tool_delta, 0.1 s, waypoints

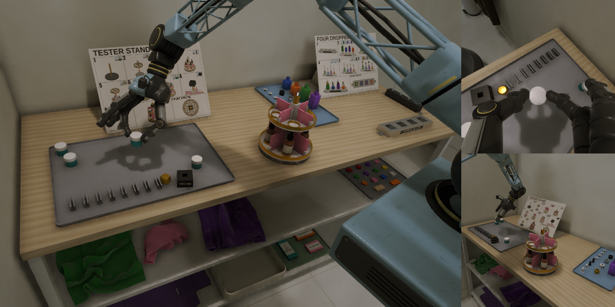R -222 539 785, -25 81 -53, -96 -13 26, 29, tips 0 -28 175, 30 97 176, 0 25 177, -30 103 173. Camera 684, 6 60 80, 99 -10 0

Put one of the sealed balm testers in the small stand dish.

R464440434502500498485t500514495i500500500m500480492r500500500
